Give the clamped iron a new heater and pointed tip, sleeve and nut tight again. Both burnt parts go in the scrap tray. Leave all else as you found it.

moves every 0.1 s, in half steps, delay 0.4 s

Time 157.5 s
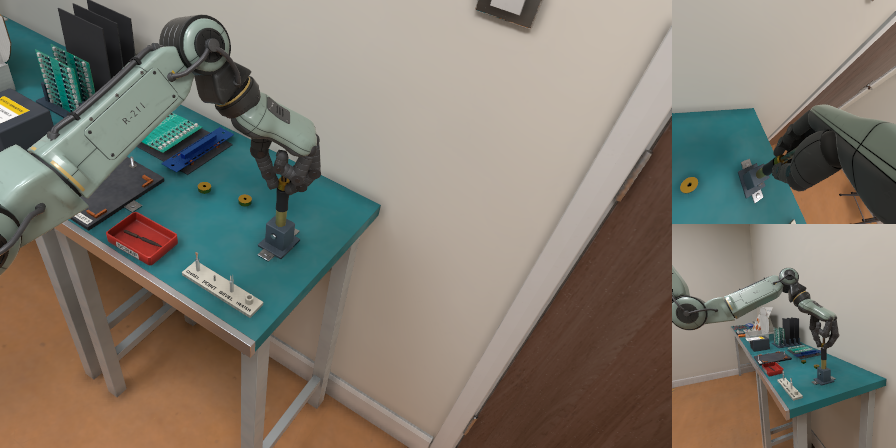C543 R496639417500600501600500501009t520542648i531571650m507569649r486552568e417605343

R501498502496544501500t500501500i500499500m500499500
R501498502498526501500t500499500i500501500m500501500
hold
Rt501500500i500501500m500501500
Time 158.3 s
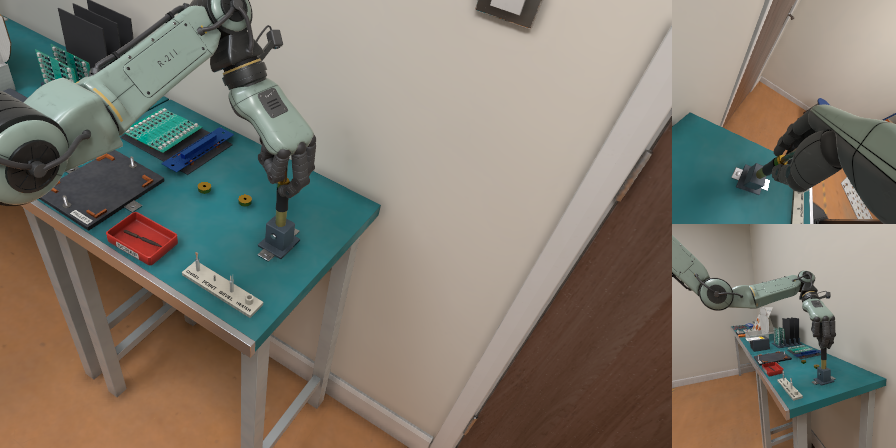C543 R496639418500600501575500433013t519540649i531572651m507571650r486552568e425592362

R500502500498470501500t500498501i501502500m501505501r500499506
R499500498500450500500m501501501r500499506
R499500498500434500500m500499501r500498505
R499500496500426500500i500499500r500498505
R499500498502422499500m500499500
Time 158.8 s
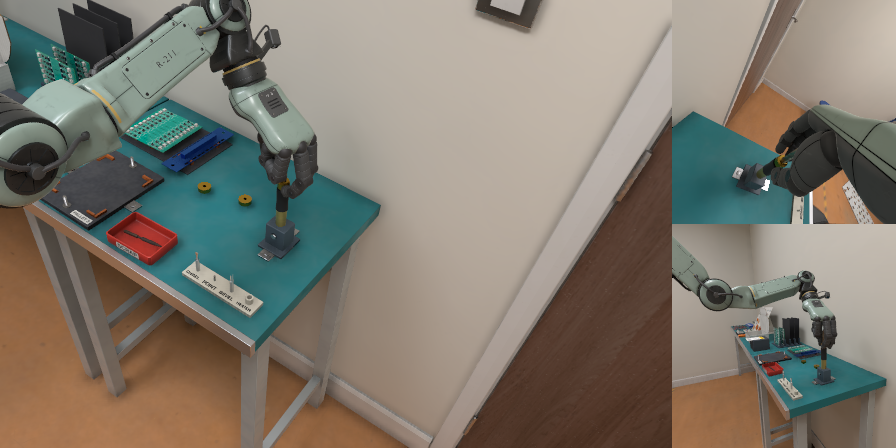C543 R496639418500600500578500437025t520535648i530579650m507577649r487550572e424593361

R499502498502424499500
R499500498500428500500
R500500500500430500500
R500500500502432499500
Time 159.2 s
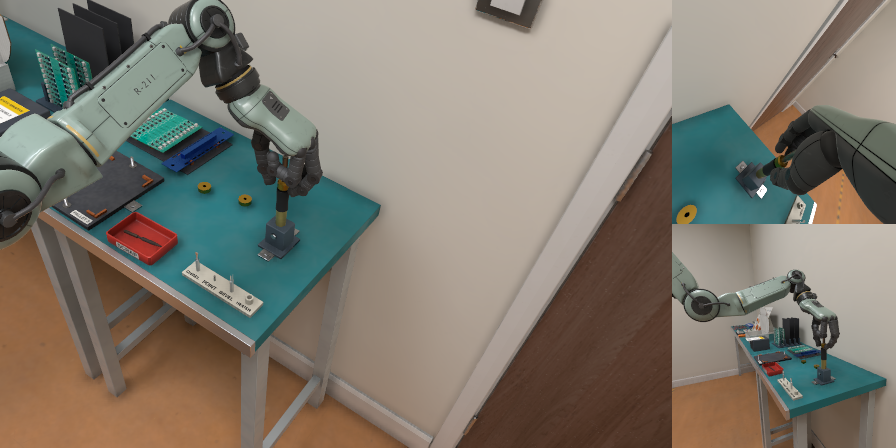C543 R496639418500600499598500479025t520534649i531578650m508578650r487548578e419601350

R499502498503434501500
R502500499503434501500
R502500499501434502500
R502500499501434502500
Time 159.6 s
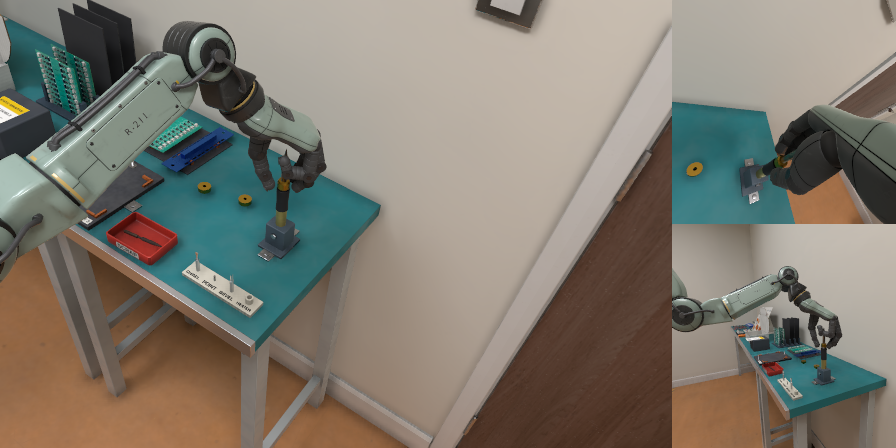C543 R496639418500600499594500535024t520534649i531578650m508578650r487548580e417606339

R502500499501434502500
R500500500501432502500
R500502500501430502500
R502500499501428502500
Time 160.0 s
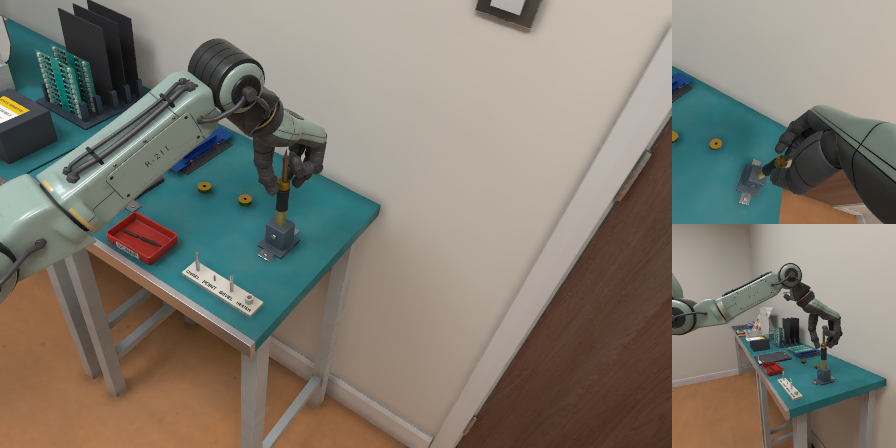C543 R496639417500600499564500577024t520534649i531578650m508578650r487548580e421607335

R502500499501424502500
R502500499501422502500
R500498500499422503500
R500498500498424501500t500504500i500498500m500497500
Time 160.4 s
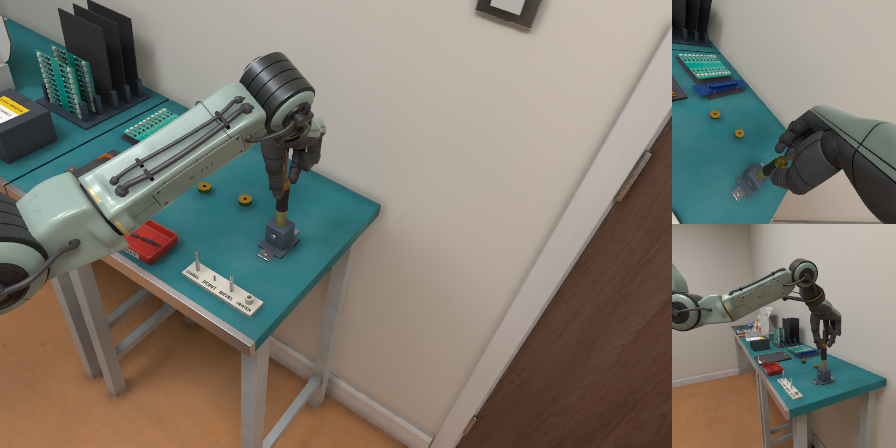C543 R496639417501600500517500599024t520534649i531578650m508578650r487548580e430603336

R500498500498428501500t500506500i500495500m500495500
R500498500499434503500t500506500m500495500
R501498502501440502500t500506500i500495500m500495500
R501498502500452500500t500501499i500495500m500495500
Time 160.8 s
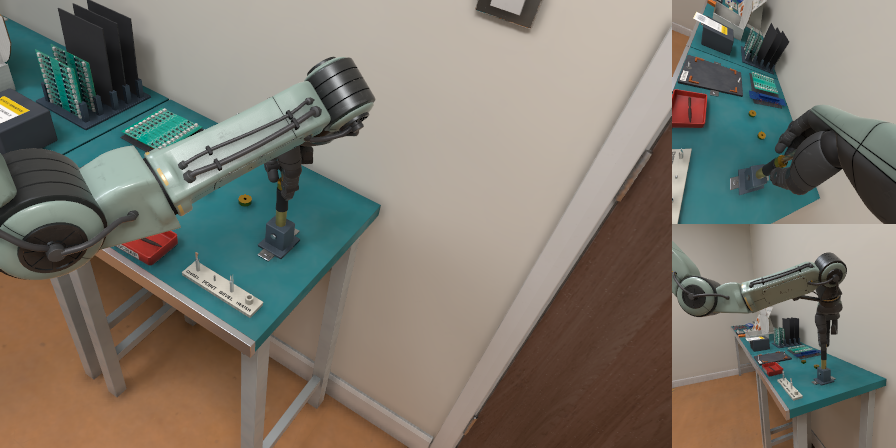C543 R496639417501600500459500591024t520534649i531578650m508578650r487548580e443593343

R498498501498468501500i500495500m500495500
R498498501498486501500t500506498i499499499m500499499
R500498500500502500500t501515496i499496498m500497497r500501498
R499500498500518500500t502523493i498493497m499494496r500500496
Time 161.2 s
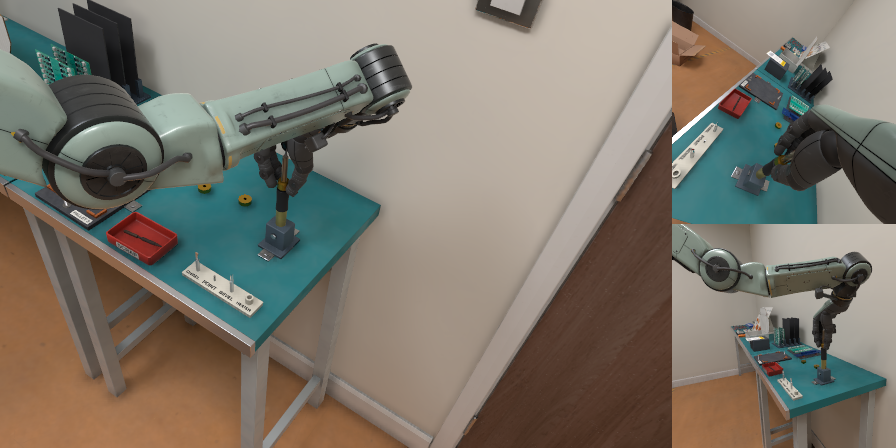C543 R497639417500600500419500559014t520539649i531573650m508573650r487548580e455577353

R499500498500536500500t502525492i498491497m499491496
R498498501499552498500t502523492i498491497r500500496
R496498501499562498500r500500497
R496500501502568499500i498490496r500500497
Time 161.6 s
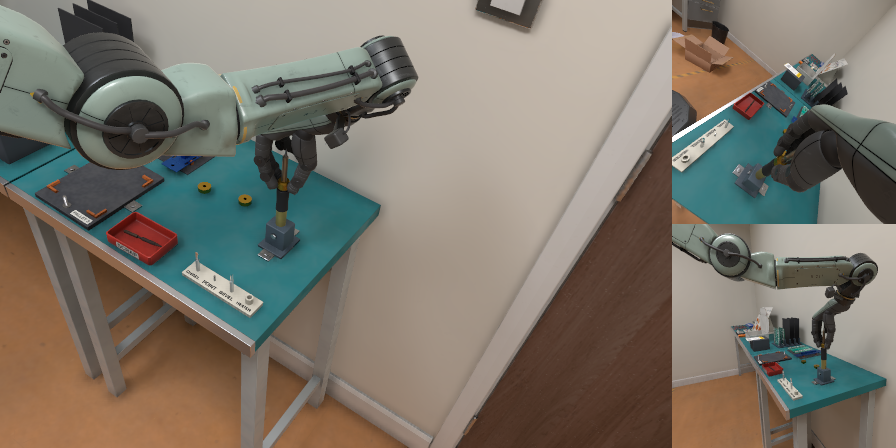C543 R497639417500600500412500547012t520540649i531571650m508570650r487548579e458572357

R496500501502574499500r500501497
R496500501500578500500
R496500501500578500500r500501497
R496500501502578499500
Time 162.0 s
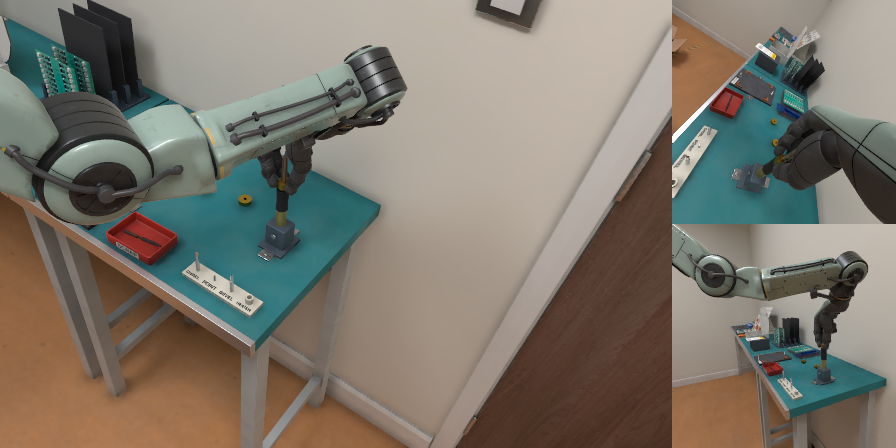C543 R497639417500600499435501576009t519542649i531571650m507570649r487549574e450585349

R497500503502576499500t504522493r500501497
R497498503500572500500
R499498503499570498500
R499500503499570498500t505522492r500501499
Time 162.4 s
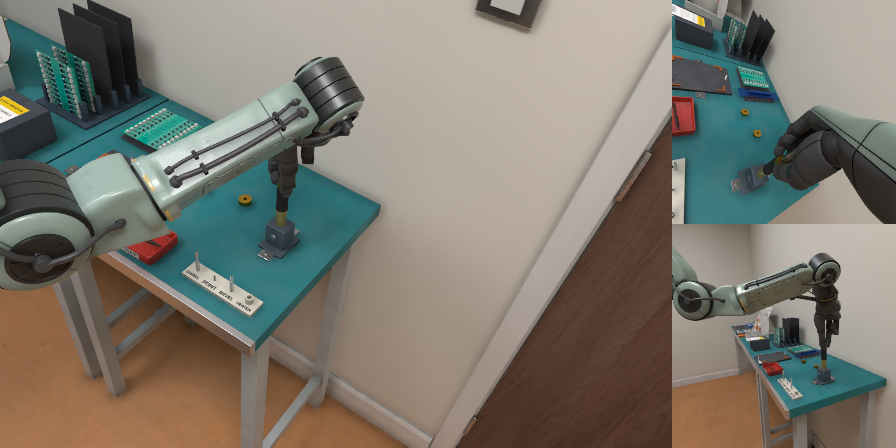C543 R496639417500600499487501599009t518542648i530571649m507570649r487549571e437598339

R497500503499568498500
R499500503499566498500
R499500504499566498500
R499500504499566498500
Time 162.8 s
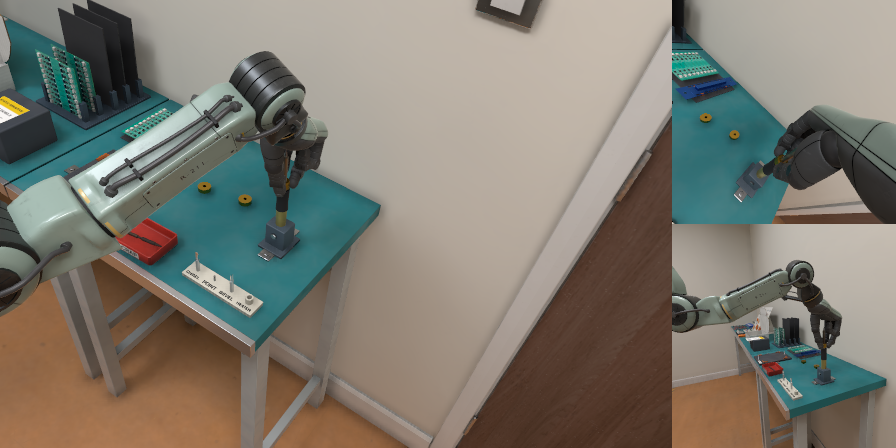C543 R496639417499600500542501591009t518542649i530571649m507570649r486550568e425605335

R499498504500566500500
R499498504500568500500
R499500504499572498500
R501500504499576498500
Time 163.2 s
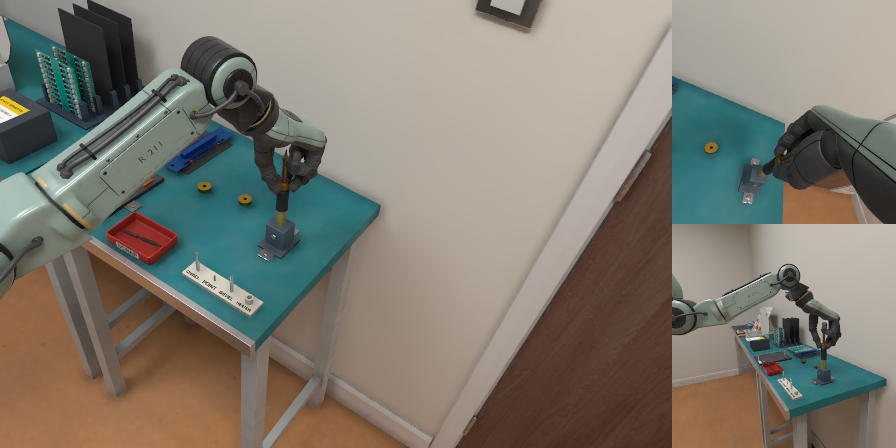C543 R496639417500600500581500559009t519542649i531571649m507570649r486551568e418607336

R501498504498578501500
R501498504498576501500
R501498504498576501500
R501498502498566501500t503513496i499493498m500495498
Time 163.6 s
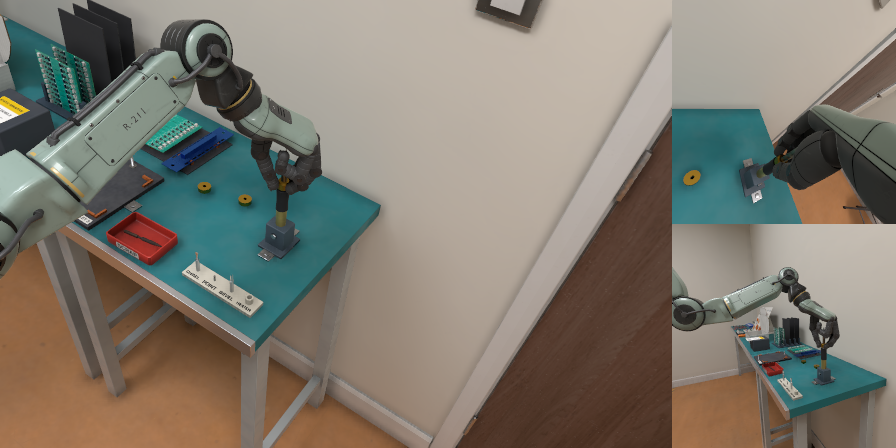C543 R496639417500600501600500510009t519543649i531571649m507570649r486551568e417605343

R503498501497546499500t500502500i500499500m500499500
R503498501500528500500t500499500i500501500m500501500
R500498500500514500500
Rt501500500i500501500m500501500
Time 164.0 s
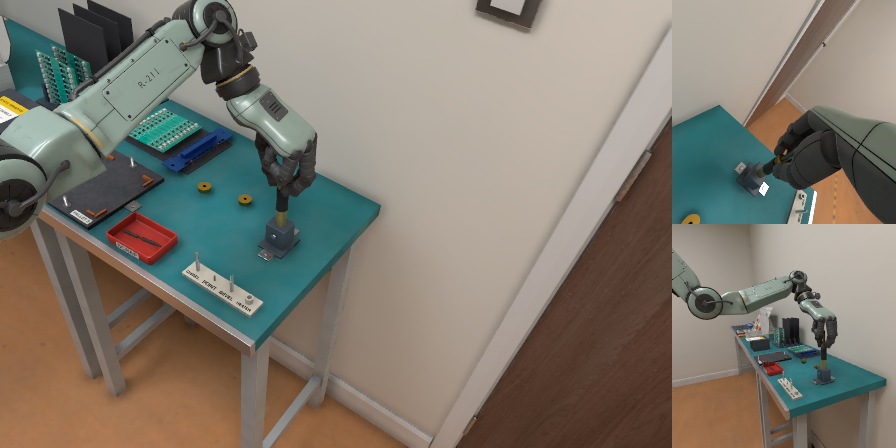C543 R496639418500600501588501453009t519543649i531571649m507570649r486551568e422597356

Rt501500500i500501500
Rt501497500i500504500m500504500
R500500500500496500500t501493499i500507500m500507500r500498505
R500500500500486500500m501507500r500499506
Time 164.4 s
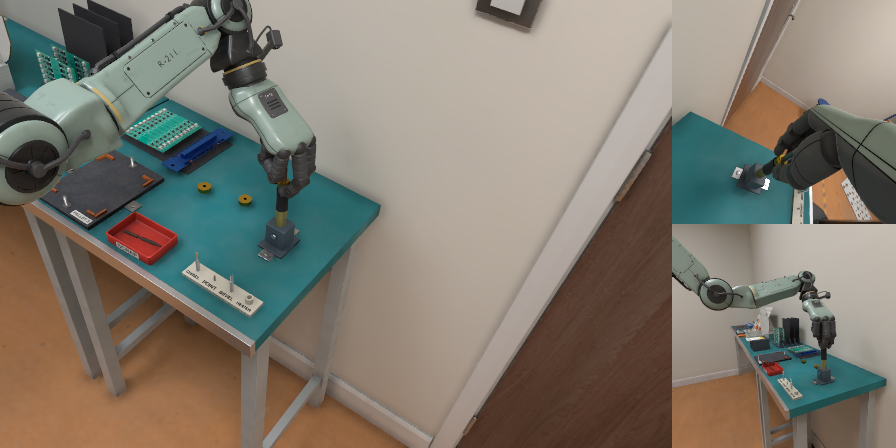C543 R496639418500600500574500433013t518540649i531573650m507571650r486551568e425592362

R500500500500472500500t500496500i500502500m501503500r500499508
R499500498500452500500t500499500i500499500r500499507
R499500498500434500500t500501500i500498500m500499500r500499506
R499502498500426500500
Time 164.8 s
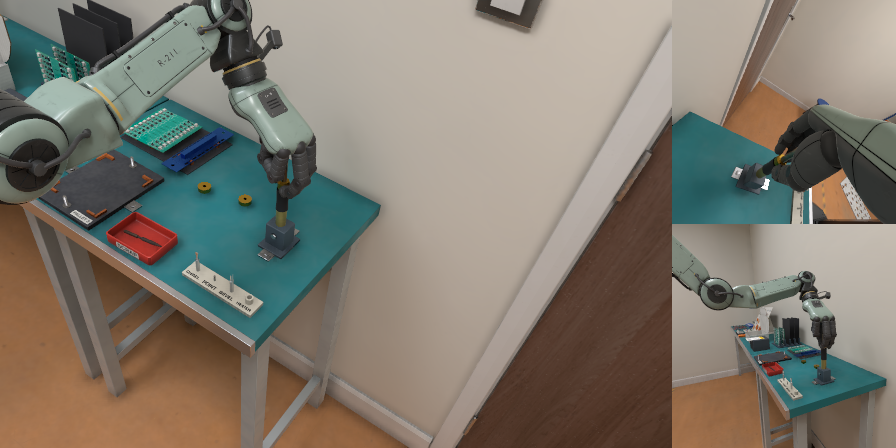C543 R496639418500600500575500434019t519538649i531577650m507575650r487551568e425592362

R499500498500424500500
R499500498502424499500
R502500499502426499500
R502500499502430499500
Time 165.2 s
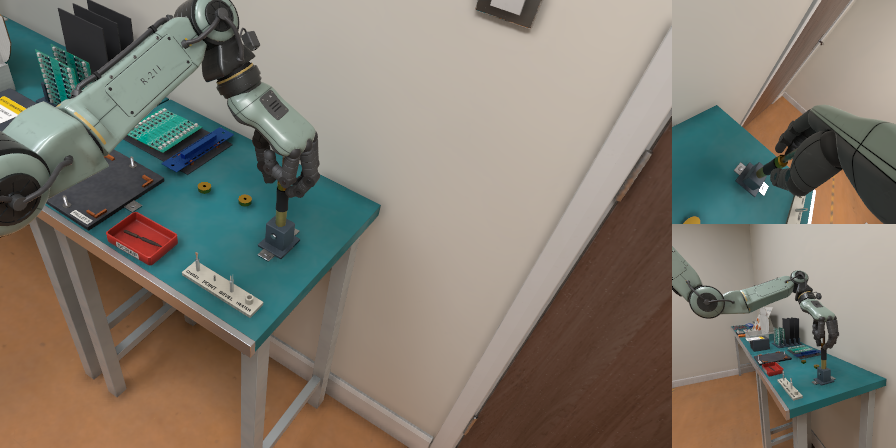C543 R496639418500600500593500464025t519534649i531578650m508578650r487549578e421599354

R500500500503432501500
R499502498501432502500
R502500499500434500500
R500500500503436501500
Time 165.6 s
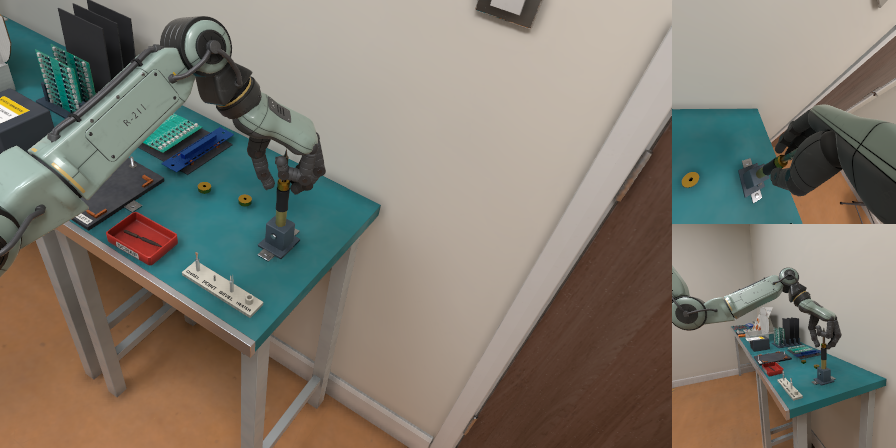C543 R496639418500600499598500521024t519535648i531578650m508578650r487549579e417606341

R500500500503434501500
R502500499501434502500
R502500499501432502500
R500500500501430502500
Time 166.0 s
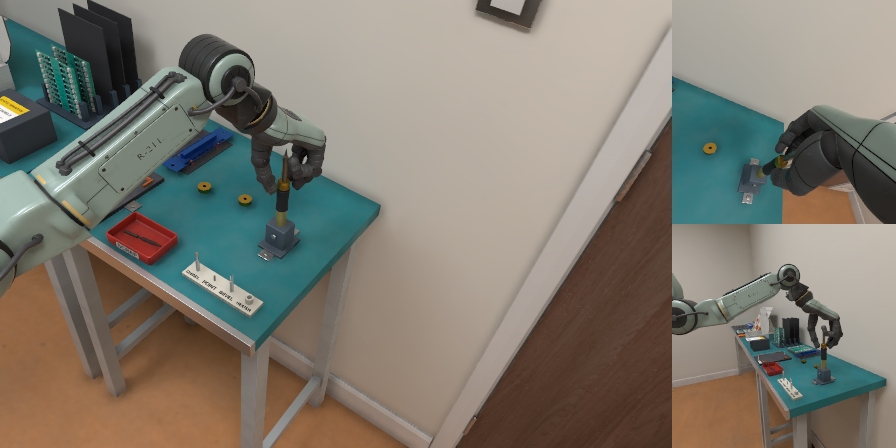C543 R496639417500600499574500567024t519535648i531578650m508578650r487549579e419607336

R500500500501428502500
R502500499499424503500
R502500499499422503500
R501498502501422502500
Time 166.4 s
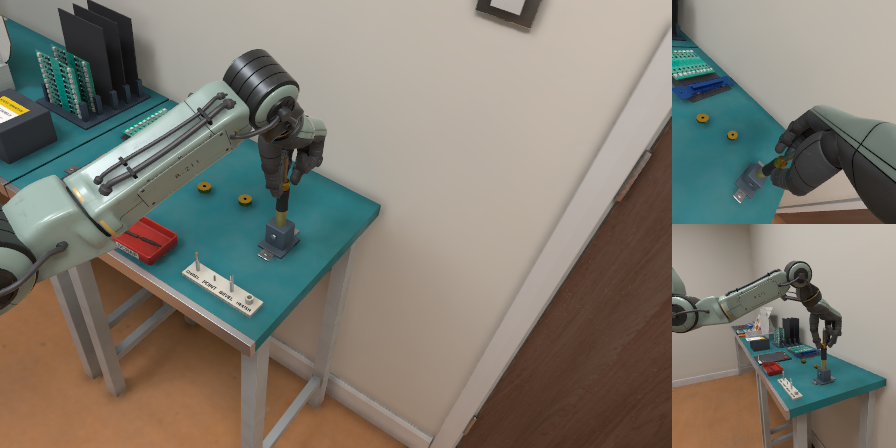C543 R496639417501600500532500595024t519535648i531578650m508578650r487549579e426605335

R501498502501424502500t500501500i500498500m500498500
R502498499499428503500t500504500i500496500m500495500
R500498500498432501500i500495500
R500498500500440500500t500504500i500495500m500495500
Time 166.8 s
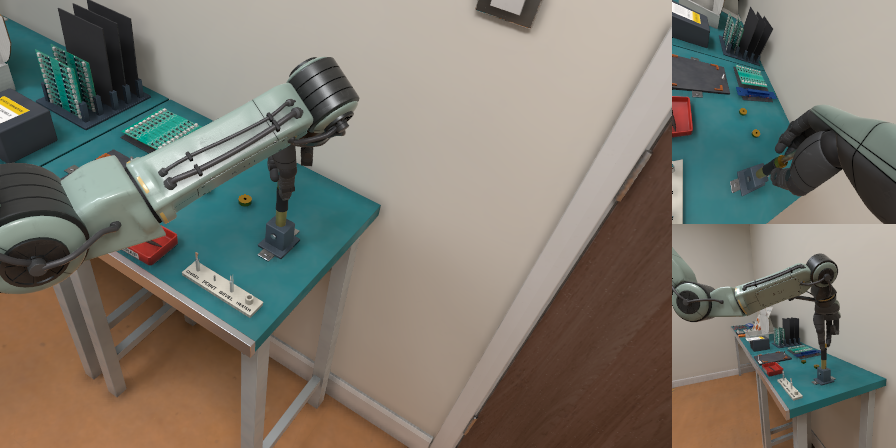C543 R496639417501600500474500597024t519535648i531578650m508578650r487549579e439596341

R500498500500452500500t500504500i500495500m500495500
R498498501500466500500i500495500m500495500
R498498501498482501500t499500500i500499500m500499500
R500498500498500501500t500509497i499497498m500497498r500500499
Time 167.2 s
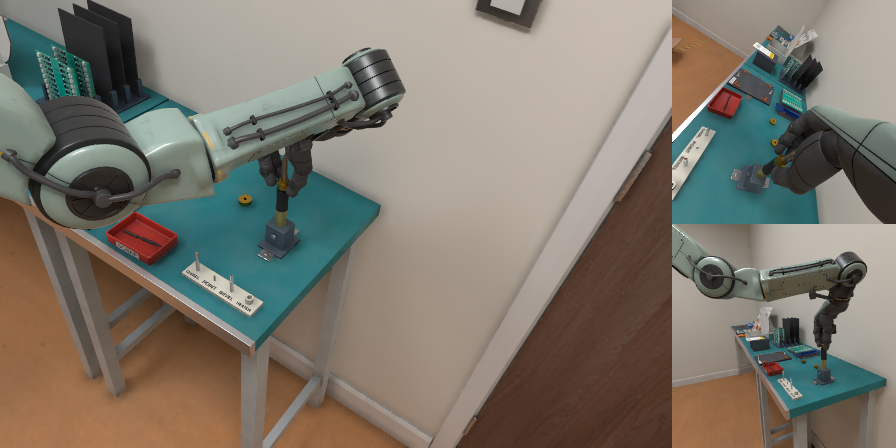C543 R497639417500600500427500568018t520538648i531574650m508574650r487549579e452582350

R500500500500518500500t501517494i498494497m500494496r500500496
R500500500500536500500t502522492i498491496m499491495
R500498500500550500500t502520493r500500496
R498500501502560499500i498491497r500500497
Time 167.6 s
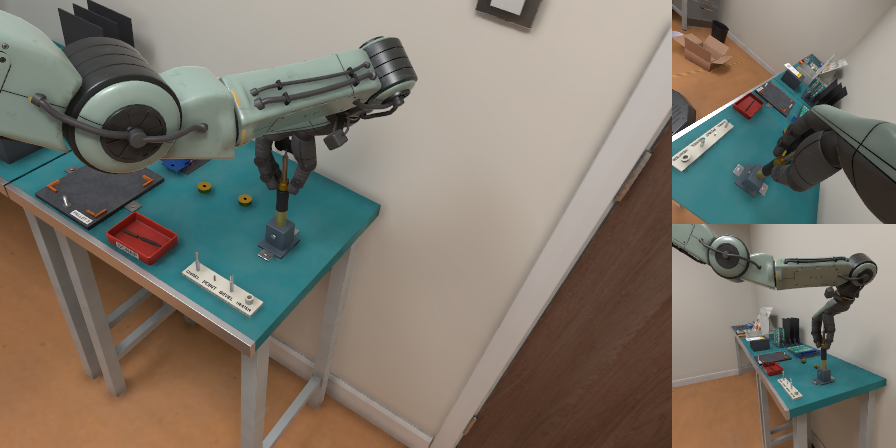C543 R496639417500600500411500546013t520538649i531570650m508570650r487549579e458571357

R498500501501566497500r500500497
R498498501499572498500m500492497r500501497
R498498501500576500500r500501497
R498500501500578500500
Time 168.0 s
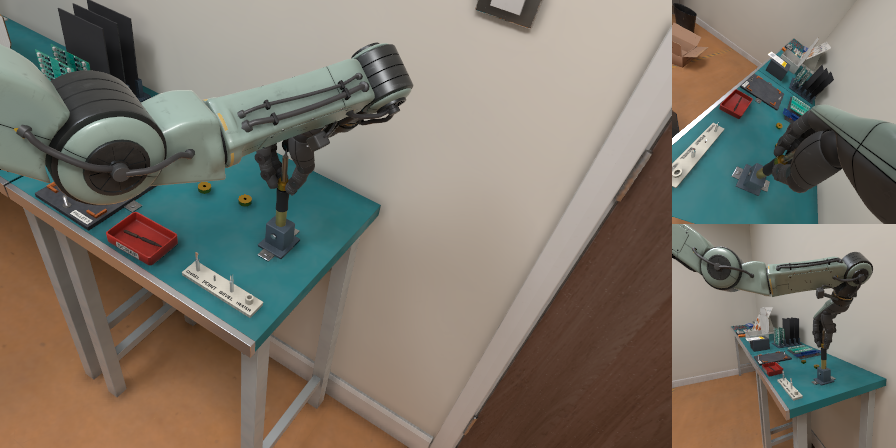C543 R497639417499600499425500566010t520541648i531570649m508570649r487549575e453580351

R498500501500578500500r500501497
R498500501502574499500
R498500501499572498500
R498500501499570498500m500491496r500501498
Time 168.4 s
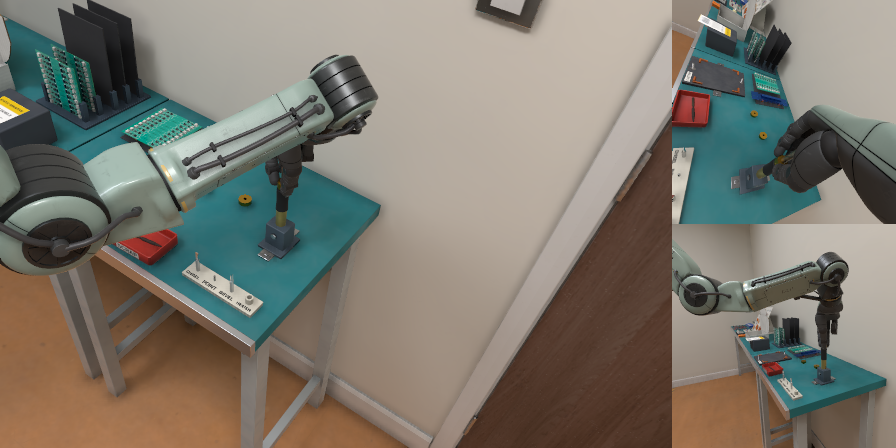C543 R496639417500600499471500596010t520541648i530570649m508570649r487550572e441595341

R498500501500568500500
R498500501500566500500
R499500503497566499500
R498500501497566499500
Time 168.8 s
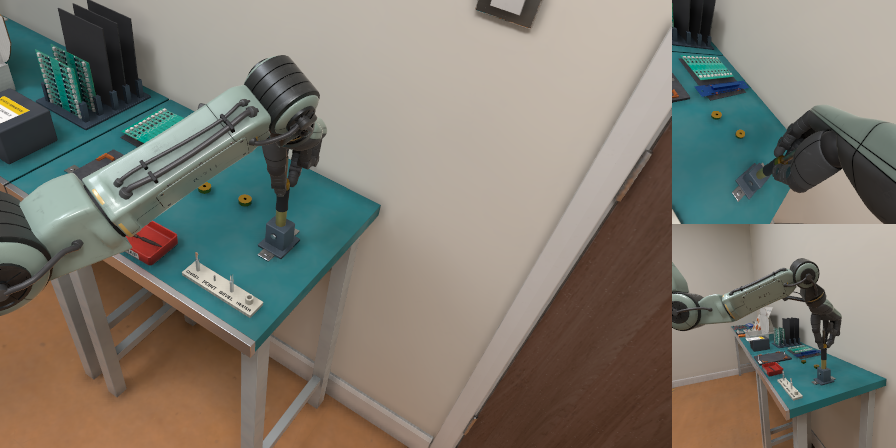C543 R496639417500600500528500596010t519541648i530570649m508570649r486551569e427604335

R498500501498566501500
R499500503498566501500
R499500503498568501500
R498500501498570501500
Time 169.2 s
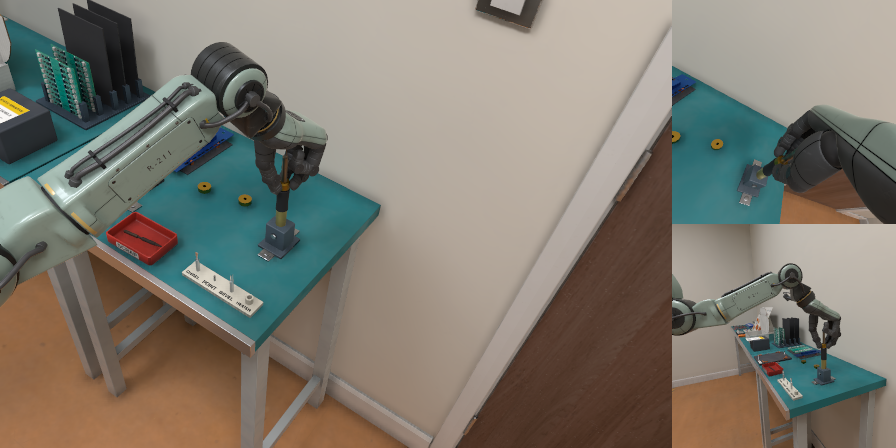C543 R496639417500600501572500569010t519541648i530570649m508570649r486552567e419607335

R498500501496574501500
R499500503496576501500
R499500503496578501500
R499500503496576501500
